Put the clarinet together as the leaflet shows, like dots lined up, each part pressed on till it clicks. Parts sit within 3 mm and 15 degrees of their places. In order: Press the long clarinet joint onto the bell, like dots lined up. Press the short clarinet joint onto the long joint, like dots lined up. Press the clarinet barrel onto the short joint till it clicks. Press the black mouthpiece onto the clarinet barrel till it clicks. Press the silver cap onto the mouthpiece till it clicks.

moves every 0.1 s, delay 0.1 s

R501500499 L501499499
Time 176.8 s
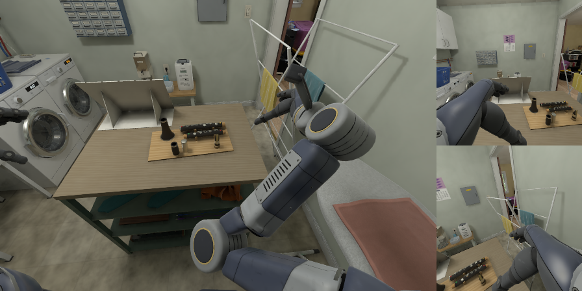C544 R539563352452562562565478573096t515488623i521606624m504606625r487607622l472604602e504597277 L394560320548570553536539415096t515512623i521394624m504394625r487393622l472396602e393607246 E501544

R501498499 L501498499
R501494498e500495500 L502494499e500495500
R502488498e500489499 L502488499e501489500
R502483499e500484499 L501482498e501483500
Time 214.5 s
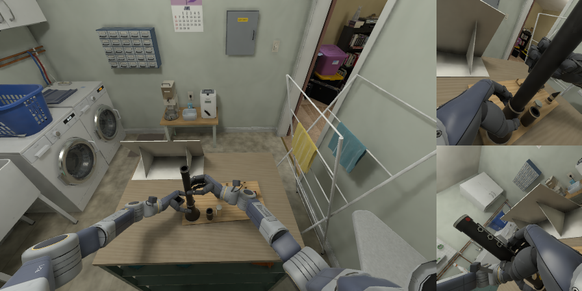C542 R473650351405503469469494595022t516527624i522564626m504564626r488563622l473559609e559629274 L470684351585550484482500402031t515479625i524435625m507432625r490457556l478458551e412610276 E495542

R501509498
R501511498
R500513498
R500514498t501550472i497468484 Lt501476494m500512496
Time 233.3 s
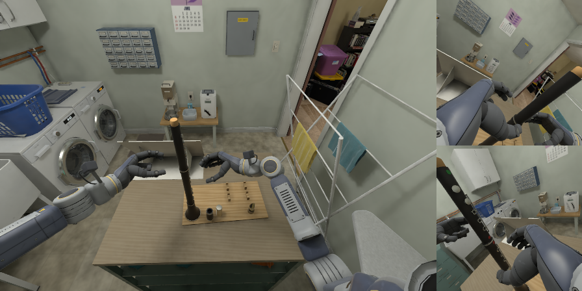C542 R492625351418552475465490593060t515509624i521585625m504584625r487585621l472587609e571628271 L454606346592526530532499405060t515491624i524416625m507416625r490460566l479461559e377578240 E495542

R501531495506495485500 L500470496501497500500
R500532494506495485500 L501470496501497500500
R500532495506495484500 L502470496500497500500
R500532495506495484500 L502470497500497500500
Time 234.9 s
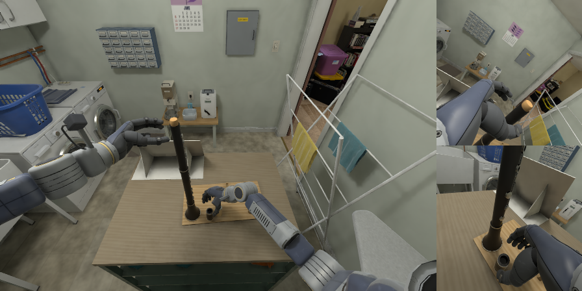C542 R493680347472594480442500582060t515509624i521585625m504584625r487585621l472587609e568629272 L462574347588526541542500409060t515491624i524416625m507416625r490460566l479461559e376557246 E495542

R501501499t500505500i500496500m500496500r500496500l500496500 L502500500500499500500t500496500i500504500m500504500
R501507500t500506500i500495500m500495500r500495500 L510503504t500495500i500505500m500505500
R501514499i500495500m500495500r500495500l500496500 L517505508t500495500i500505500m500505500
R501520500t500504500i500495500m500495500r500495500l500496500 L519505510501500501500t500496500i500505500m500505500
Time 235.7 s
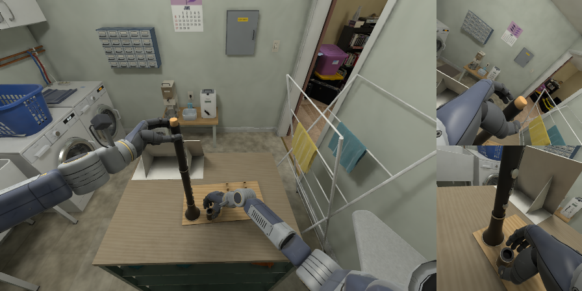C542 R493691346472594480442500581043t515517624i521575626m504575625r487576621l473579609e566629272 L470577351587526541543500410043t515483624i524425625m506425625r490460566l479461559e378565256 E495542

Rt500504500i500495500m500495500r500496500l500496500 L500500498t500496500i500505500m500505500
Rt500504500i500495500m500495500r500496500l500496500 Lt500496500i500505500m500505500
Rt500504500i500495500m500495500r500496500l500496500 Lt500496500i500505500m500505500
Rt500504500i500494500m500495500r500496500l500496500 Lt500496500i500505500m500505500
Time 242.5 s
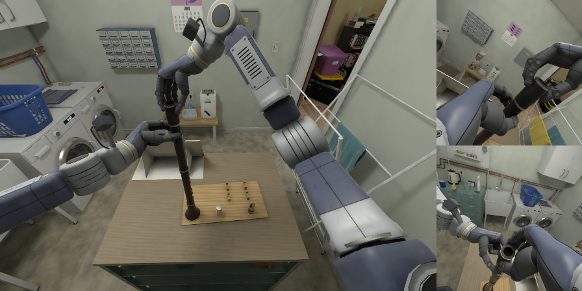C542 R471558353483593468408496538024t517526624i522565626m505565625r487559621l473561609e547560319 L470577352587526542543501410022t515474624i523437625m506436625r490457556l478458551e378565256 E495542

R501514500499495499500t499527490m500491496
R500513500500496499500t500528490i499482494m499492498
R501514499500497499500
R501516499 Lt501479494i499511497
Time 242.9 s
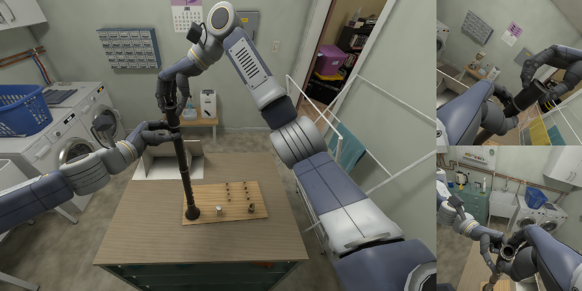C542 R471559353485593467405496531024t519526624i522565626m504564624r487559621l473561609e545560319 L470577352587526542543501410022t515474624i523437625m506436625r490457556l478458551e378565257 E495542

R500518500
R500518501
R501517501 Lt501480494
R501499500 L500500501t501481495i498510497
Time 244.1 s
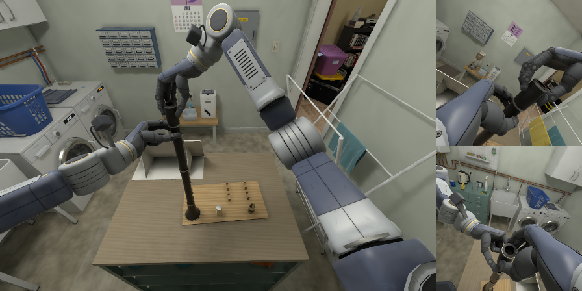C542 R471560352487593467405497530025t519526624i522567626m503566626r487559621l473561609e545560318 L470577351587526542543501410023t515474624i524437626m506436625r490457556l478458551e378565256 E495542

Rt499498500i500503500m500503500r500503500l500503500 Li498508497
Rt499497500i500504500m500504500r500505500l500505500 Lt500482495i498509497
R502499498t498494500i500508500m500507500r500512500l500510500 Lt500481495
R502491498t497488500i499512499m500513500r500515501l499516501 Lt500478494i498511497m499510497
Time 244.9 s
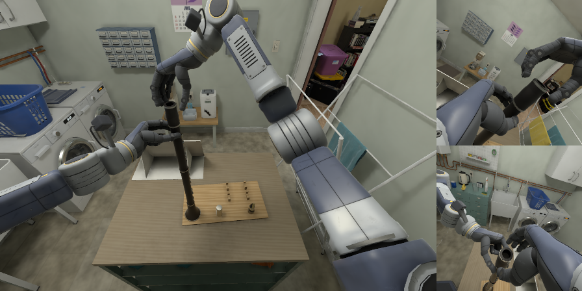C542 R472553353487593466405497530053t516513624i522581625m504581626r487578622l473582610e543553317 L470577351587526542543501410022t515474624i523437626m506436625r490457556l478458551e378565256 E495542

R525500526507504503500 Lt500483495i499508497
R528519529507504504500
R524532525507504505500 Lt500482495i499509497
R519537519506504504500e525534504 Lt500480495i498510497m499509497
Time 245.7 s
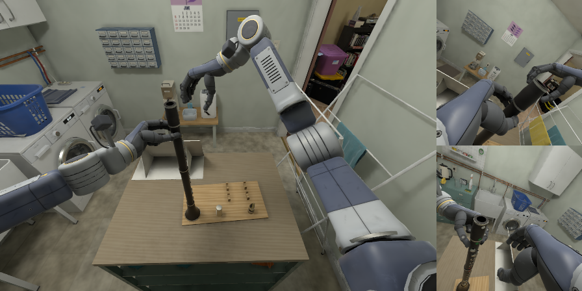C542 R486565371476596484409483537053t515512624i521581625m504581625r487581621l473584609e556565318 L470577351587526542543501410022t515474624i524437626m507436625r490457556l478458551e378565256 E495542

Lt500483495i499509497m500508497
Lt500484496i499508497
Lt500485496m499507497
R502501498501500500500 Lm499507498
R506508497502498500500 Lt500484496
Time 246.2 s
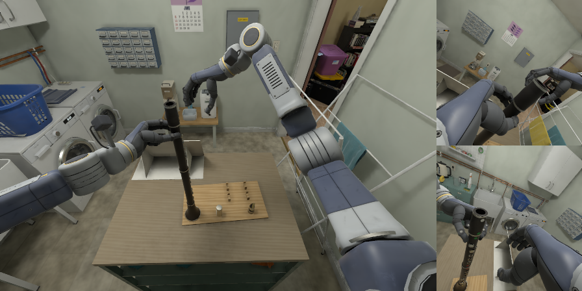C542 R487567372476596485409483537053t515512624i521581625m504581625r487581621l473584609e557567318 L470577351587526542543500410023t515474624i524437625m506436625r490457556l478458551e378565256 E495542

R512518495504495500500 Lt500481495i498509497m500509497
R519528493506492499500 Li498510497
R525537491507489499500
R528542490508488499500
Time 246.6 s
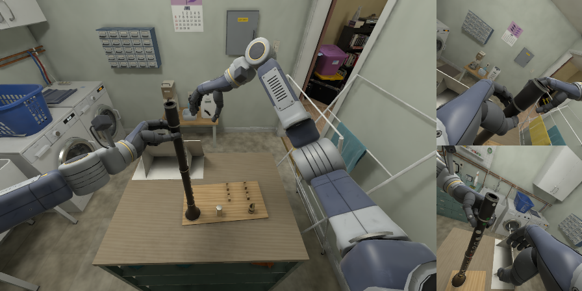C542 R493577370478597490406481527053t515512624i521581625m504581625r487581621l473584609e562574317 L470577351587526542543500410023t515474624i524437625m507436625r490457556l478458551e378565256 E495542

R529543490508487498500
R528544489508487498500
R528544489509487498500e519527484
R528544489509487498500e518525483
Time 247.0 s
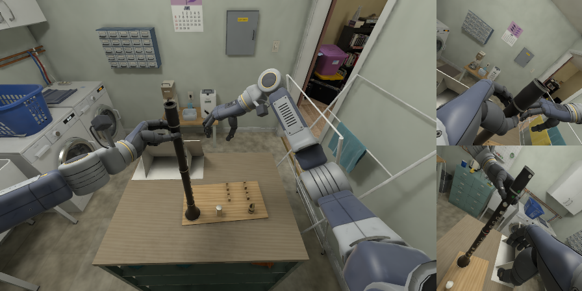C542 R505597366481598498402481506053t515512624i521581625m504581625r487581621l473584609e569589312 L470577351587526542543500410023t515474624i524437625m507436625r490457556l478458551e378565256 E495542

R528544490508487499500e515523482 Lt500482495i499509497m499508497
R528545490508487499500
R528544490509487498500
R528544489509487498500
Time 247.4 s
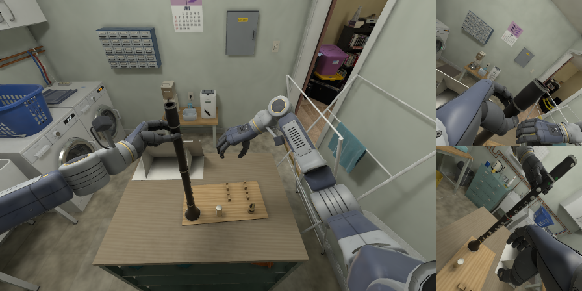C542 R517617363482598507403484485053t515512624i521581625m504581625r487581621l473584609e577600303 L470578351587526542543501410023t515474624i524437625m507436625r490457556l478458551e378565256 E495542

R529544490509488498500
R529544490509488498500
R528544490508487498500
R528545490508487498500e509511484
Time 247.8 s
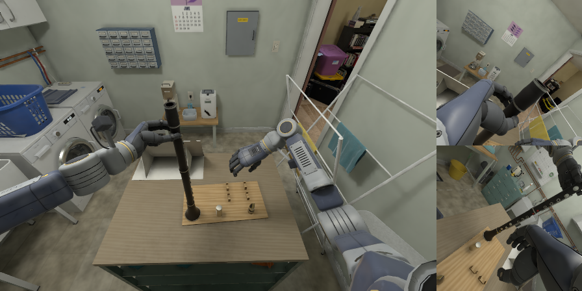C542 R529636359483597518407490465053t515512624i521581625m504581625r487581621l473584609e581609294 L470578351587526542543500410023t515474624i524437625m507436625r490457556l478458551e378565256 E495542

R527545490509487498500
R525546491508489498500
R521547492507490498500
R516547494505493499500
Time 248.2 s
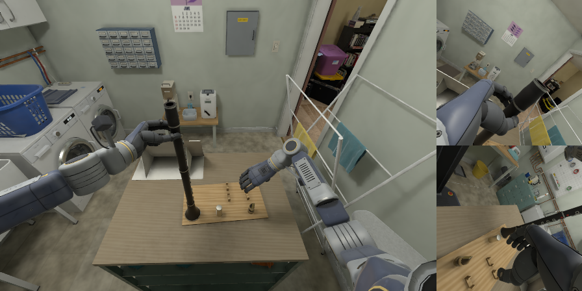C542 R540656356481595525415497448053t515512624i521581625m504581625r487581621l473584609e584614287 L470577352587526542543501410023t515474624i524437625m507436625r490457556l478458551e378565256 E495542

R510543496503496499500
R505534498502498499500
R502523499
R500511498500499500500
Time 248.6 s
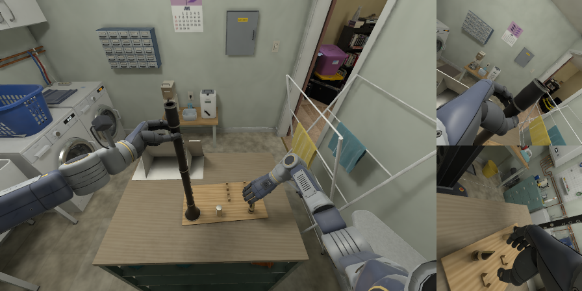C542 R544673355480594528418500443053t515512624i521581625m504581625r487581621l473584609e582617284 L470578352587526542543501410023t515474624i524437625m507436625r490457556l478458551e378565256 E495542

hold
R500499499
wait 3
R500499500
hold
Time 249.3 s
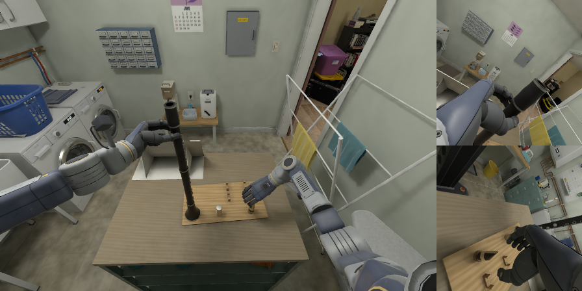C542 R544675354480594528418500442053t515512624i521581625m504581625r487581621l473584609e582618284 L470578352587526542543501410023t515474624i524437625m507436625r490457556l478458551e378565256 E495542

hold
hold
R500507498t500506500i500495500m500496500r500495500l500495500
R501515497
R501522497i500495500m500496500r500495500l500495500
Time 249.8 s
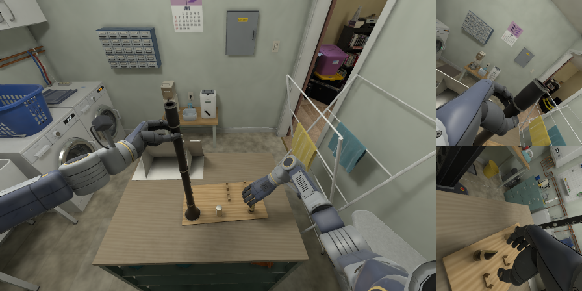C542 R544676355480594528418500442051t515514624i521580625m504580625r487580622l473582609e581617284 L470578352587526542543501410023t515474624i524437625m507436625r490457556l478458551e378565256 E495542

R500526498t500504500i500495500m500496500r500495500l500495500
R500526498t500504500i500495500m500496500r500495500l500495500
R500524499i500495500m500496500r500495500l500495500
R500519500t500504500i500496500m500496500r500495500l500495500
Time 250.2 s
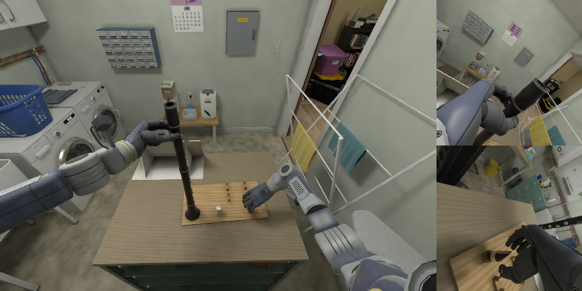C542 R544687354480594528418500442039t515520624i521573625m504575625r487573622l473575609e579618285 L470578352587526542543501410023t515474624i524437625m507436625r490457556l478458551e378565256 E495542

R500514499t500504500i500496500m500496500r500495500l500495500
R501508499t500504500i500496500m500496500r500495500l500495500
Rt500504500i500496500m500496500r500495500l500495500
Rt500504500i500496500m500496500r500495500l500495500
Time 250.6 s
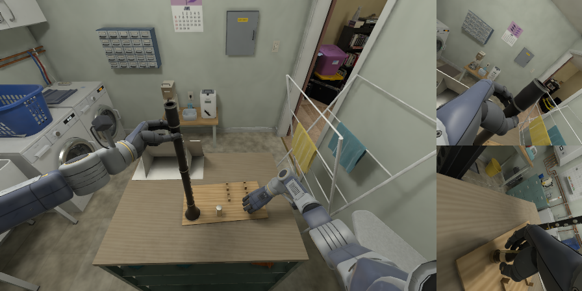C542 R544694354480594528418500442029t515524624i521568625m504570625r487567622l473569609e576617288 L470578352587526542543501410023t515474624i524437625m507436625r490457556l478458551e378565256 E495542

Rt500504500i500496500m500496500r500495500l500495500
R500499498t500504500i500496500m500496500r500495500l500495500
Rt500504500i500495500m500496500r500495500l500495500
Rt500499500i499500500m500496500r500495500l500495500
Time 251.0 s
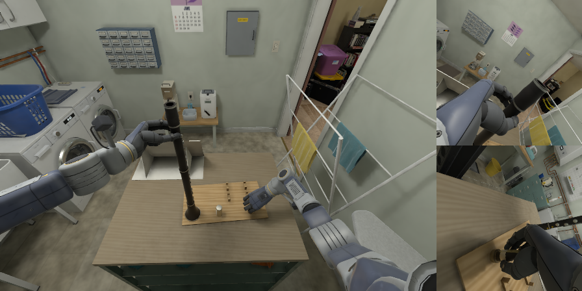C542 R544694354480594528418500442021t515528624i521564625m504565625r487561622l473563609e576617288 L470578352587526542543501410023t515474624i524437625m507436625r490457556l478458551e378565256 E495542

Rt500499500i500501500m500496501r500495500l500495500
Rm500496500r500495500l500495500
Rt500504500i500498500m500501500r500501500l499500500
Rt500509498i500495499m500500499l500502500
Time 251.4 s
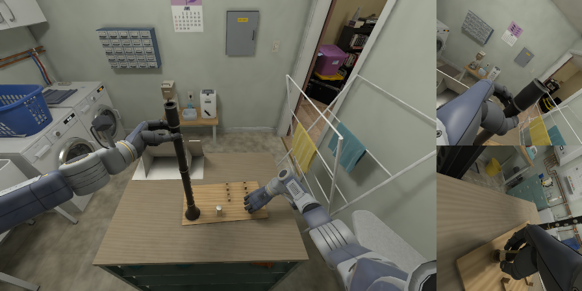C542 R544694354480594528418500442020t515527625i521564626m504560626r487554622l473556609e576617288 L470578352587526542543501410023t515474624i524437625m507436625r490457556l478458551e378565256 E495542

Rt501511497i500494498m500499499
R500499500500499500500t501510497m500497498 Lt501481495
Rt501511497i499493498m500496498
R500499499501501500500t501512497i499492498
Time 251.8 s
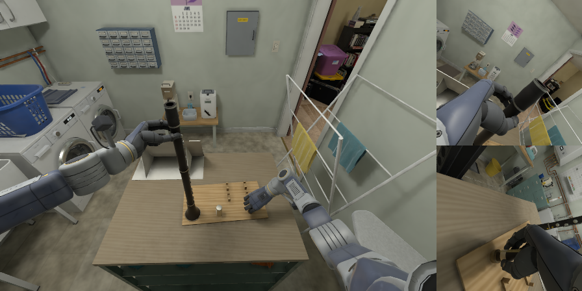C542 R544694354480594528419500442017t515530624i522563625m504562625r487557622l473558609e576617288 L470578352587526542543501410023t515474624i524437625m507436625r490457556l478458551e378565256 E495542

hold
Rt501513496i499491497m501495498r500499500
hold
Rt501514496
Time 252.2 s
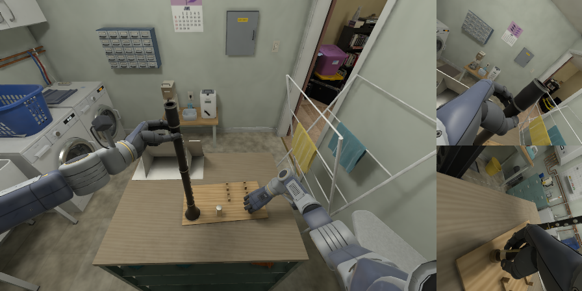C542 R544694354480594529418500443016t515530624i521563626m504561625r487557622l473558609e576617287 L470578352587526542543501410023t516474624i524437625m507436625r490457556l478458551e378565256 E495542

Rt501517495i500489497
R500499499500499500500t502523492i500486495m500493497
R500498499t502524491i499485495
R500489499t503525491m500492497e506498500
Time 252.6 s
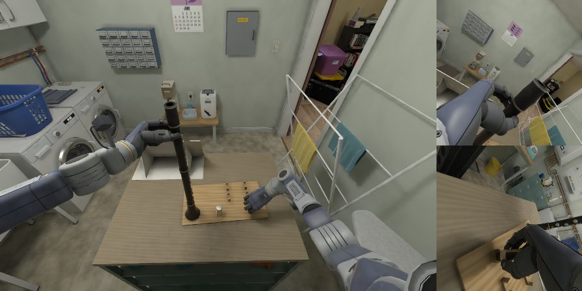C542 R544694354480594529419500442016t515531624i521563625m504561625r487556622l473558609e576617288 L470578352587526542543501410023t516474624i524437625m507436625r490457556l478458551e378565256 E495542

R501479499500501500500i499484495
R500472498i499483494m501491497
R499468498t503525491
R497463498500502500500t503526490m501491496
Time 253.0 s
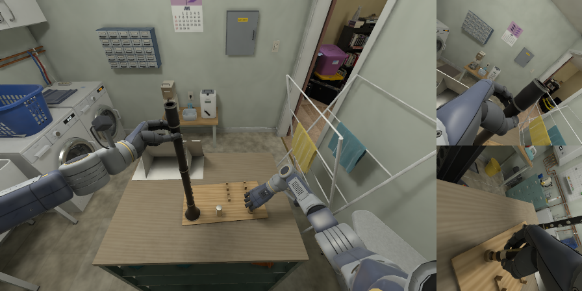C542 R544686354481594529418501443015t515532624i521563626m503561625r487556622l473558609e580618285 L470578351587526542543501410023t516474624i524437625m507436625r490457556l478458551e378565256 E495542

R495459498500504500500
R491455498500506501500
R489451498499508501500t503527489i500482493
R488449498499509500500e506498499
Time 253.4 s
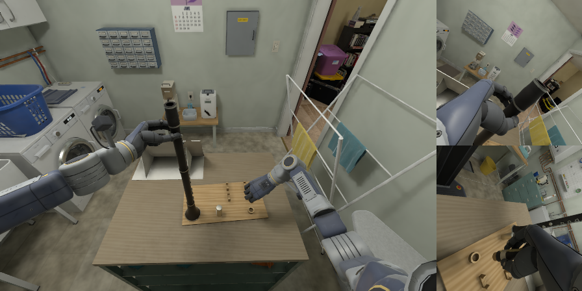C542 R542669354482594530415501447015t515532624i520563626m504561625r487556622l473558609e582619281 L470578352587526542543501410023t516474624i524437625m507436625r490457556l478458551e378565256 E495542

R488449498500509500500e506496502
R488450498500509501500e504495505
R488450498500509501500
R488449499500509500500
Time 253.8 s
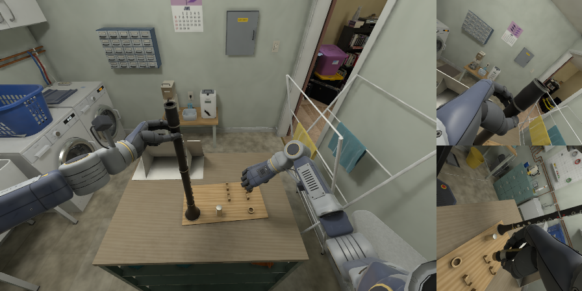C542 R537646353486594532409500459015t515532624i522562626m504561625r487556622l473558609e585618281 L470577352587526542543501410023t516474624i524437625m507436625r490457556l478458551e378565256 E495542

R488449499500508500500
R488449498500508500500
R488450498500509501500
R488450498499509501500e502480521
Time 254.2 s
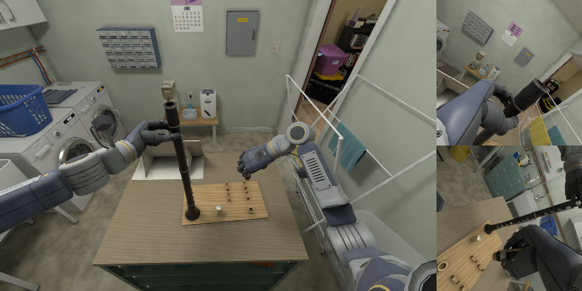C542 R531624353491594534404501472015t515532624i522562626m504561625r487556622l473558609e585613287 L470577352587526542543501410023t516474624i524437625m507436625r490457556l478458551e378565256 E495542

R488449498499509500500e502476523
R488449498500509500500e500474524
R487450498500509500500
R487450498500509500500
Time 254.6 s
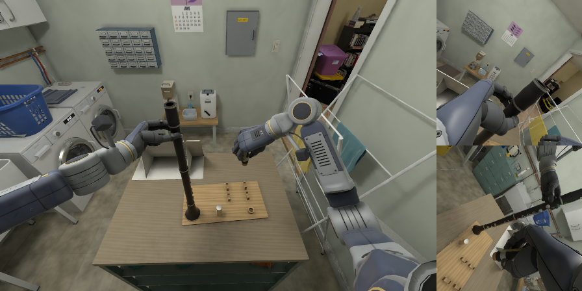C542 R526602353495594534401500485015t515532624i522562626m504561625r487556622l473558609e586604296 L470577352587526542543501410023t516474624i524437625m507436625r490457556l478458551e378565256 E495542

R487450498500509500500m501490495
R485450498500509501500
R484450498500509501500
R483451498500509500500
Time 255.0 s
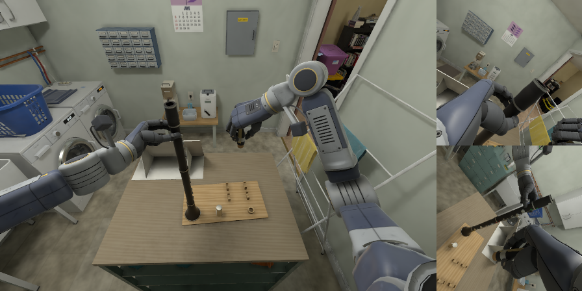C542 R520580353500594534400500499015t515532624i522562626m504561625r487556622l473558609e583590307 L470577351587526542543501410023t516474624i524437625m507436625r490457556l478458551e378565256 E495542

R482451498500510500500e494452516
R480452498500511500500e496449512
R478453498500511500500e485451511
R474455497500511500500e476455509
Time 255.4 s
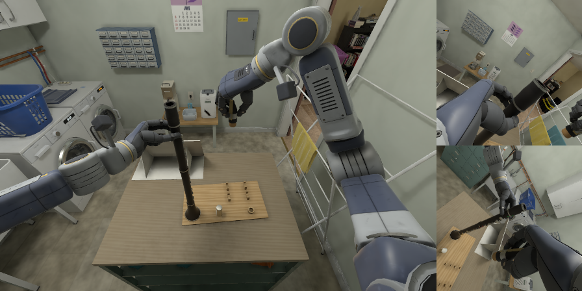C542 R512559352505594534401500514015t515532624i522562626m504561625r487556622l473558609e579569314 L470577351587526542543501410023t516474624i524437625m507436625r490457556l478458551e378565256 E495542

R470459498501512500500e473456506
R464465498501512500500
R458471497500513500500
R453481497500513500500
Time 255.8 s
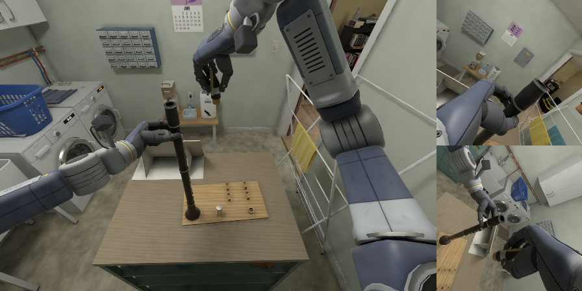C542 R499541352511594532405500531015t515532624i522562626m504561625r487556622l473558609e567550317 L470577351587526542543501410023t516474624i524437625m507436625r490457556l478458551e378565256 E495542

R451490497500512500500
R453498498501511501500
R460503498501510501500
R475510498500507500500
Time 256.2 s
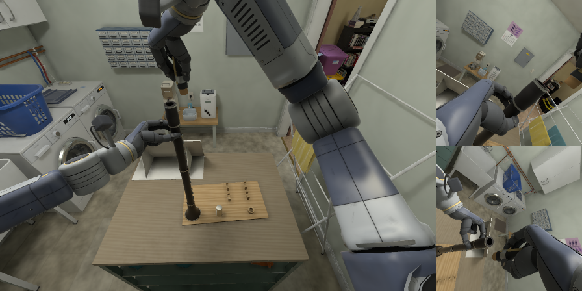C542 R478536351517594529413501549015t515532624i522562626m504561625r487556622l473558609e548540316 L470577351587526542543501410023t516474624i524437625m507436625r490457556l478458551e378565256 E495542

R490513498
R500510499
R503504499501500501500
hold
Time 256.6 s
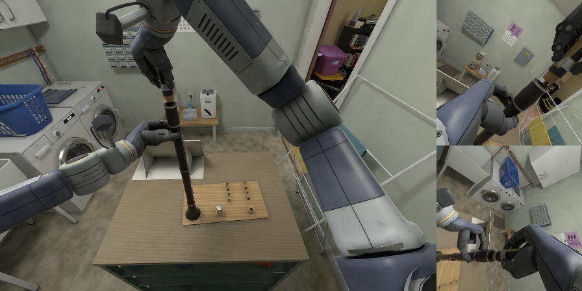C542 R471540351519594528416501554015t515532624i522562626m504561625r487556622l473558609e543541315 L470577351587526542543501410023t516474624i524437625m507436625r490457556l478458551e378565256 E495542

hold
hold
R501499499
R502500500499500501500
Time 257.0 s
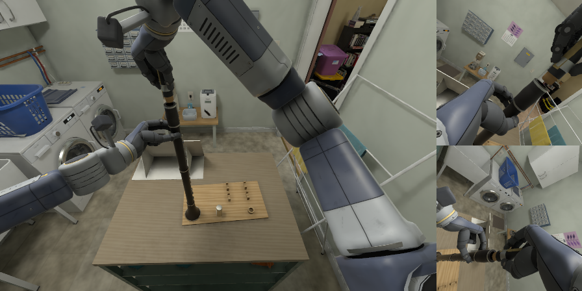C542 R471541351519594529416500554015t515532624i522562626m504561625r487556622l473558609e543541315 L470577351587526542543501410023t516474624i524437625m507436625r490457556l478458551e378565256 E495542

R503501500498500504500t504526490i498482493e506503502
R503503500498500504500
R502504499
R501505499500500501500
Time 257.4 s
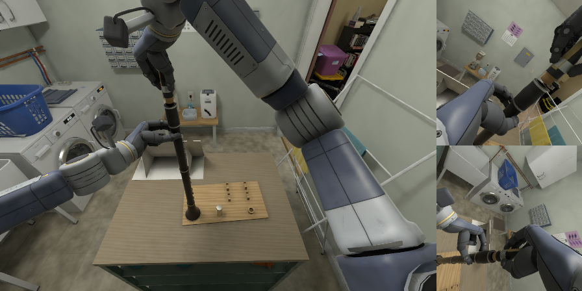C542 R471542351515595527416498554015t516532624i522562626m504561625r487556622l473558609e544542316 L470578351587526542543501410023t516474624i524437625m507436625r490457556l478458551e378565256 E495542

R501505499
R502505499
R502505499
R502505499
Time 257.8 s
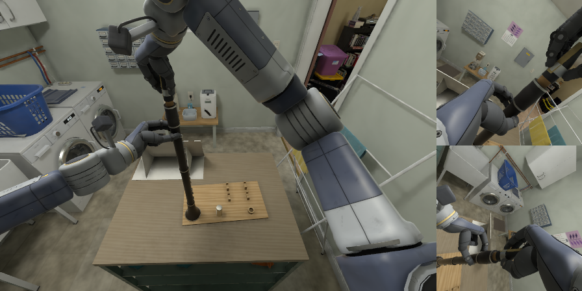C542 R471544351514595527416497554015t516532624i521562626m504561625r487556622l473558609e545544317 L470578351587526542543501410023t516474624i524437625m507436625r490457556l478458551e378565256 E495542

R502507499
R501508499500501500500
R501508500500503500500
R502508500500504499500 Lt501483495i497509497
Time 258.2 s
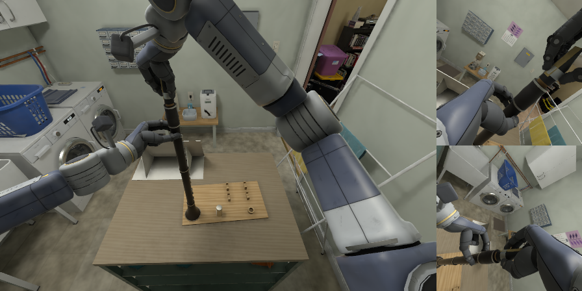C542 R471546351514595527416497555015t516532624i521562626m504561625r487556622l473558609e546546317 L470578352587526542543501410023t516474624i524437625m507436625r490457556l478458551e378565256 E495542

R502509499499504499500
R501511500499504499500 Lt501482495
R501512501499504499500 Lt501480494i499510497m500510496
R501514501499505499500t503529488i499484494m500492497 Lt502479494i499511497
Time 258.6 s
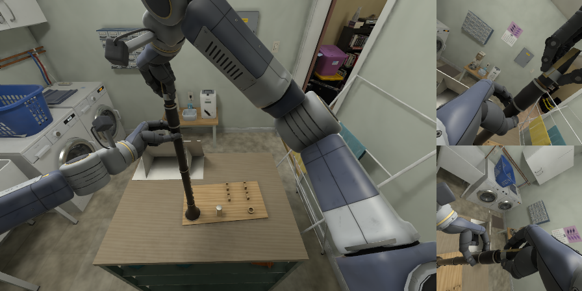C542 R471547351516595527419496559015t515531624i521562625m504561624r487556622l473558609e545546318 L470578352587526542543501410023t515474624i523436625m507436625r490457556l478458551e378565257 E495542

R501513501499505500500
R502514501499504500500
R502516501499503499500 Lt501480494
R502518502 Lt501481494
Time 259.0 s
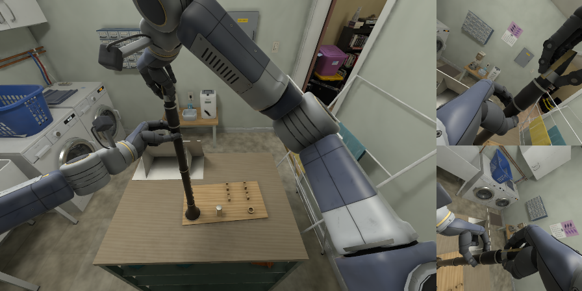C542 R470548351516595526423495564014t513532624i521562625m503562625r487556622l473558609e544547318 L470578352587526542543501410022t516474624i523436626m507436625r490457556l478458551e378565257 E495542

R501500502499500500500 Lt501482495i498510497m499509497
R501499502498500499500 L501500501
hold
hold
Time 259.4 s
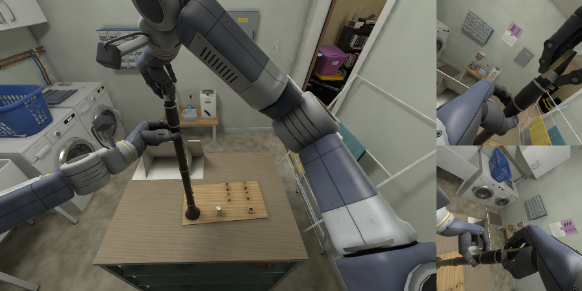C542 R471548352517595526424496565014t513533623i522563625m503563625r487556622l473558609e544546317 L470578352587526542543501410023t516474624i523436626m507436625r490457556l478458551e378565257 E495542

hold
hold
L501500499
R501499500
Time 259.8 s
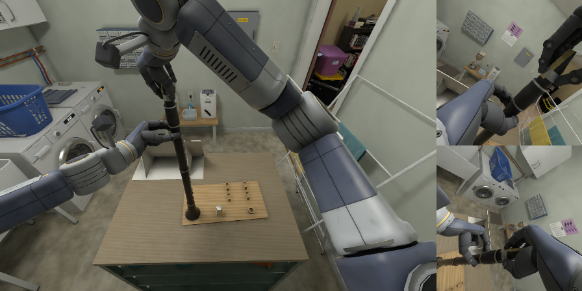C542 R471548351517595525424496565015t513533623i522563625m503563625r487556622l473558609e544546317 L470578352587526542543501410023t516474624i523436626m507436626r490457556l478458551e378565256 E495542

hold
hold
R502500498
Rt504524491i498485495m501491497
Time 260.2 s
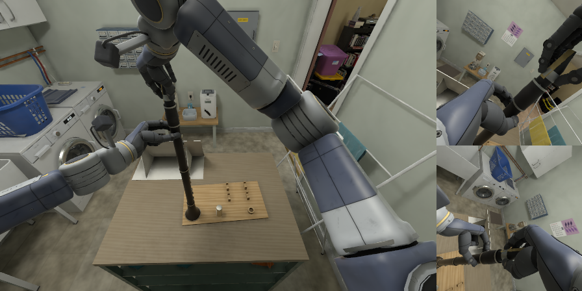C542 R470548351518595525424497565015t513533623i522563625m503563625r487556622l473558609e544546317 L470578352587526542543501410023t516474624i523436626m507436626r490457556l478458551e378565256 E495542

Rt502511497i499493498m501496499
R503501500500499500500t500499500i501500500m500501500
Rt500498500i501501500m500502500r500502500l500502500
Rt500497500i500503500m500503500r500504500l500504500 Lt500483495i499509497m499509496
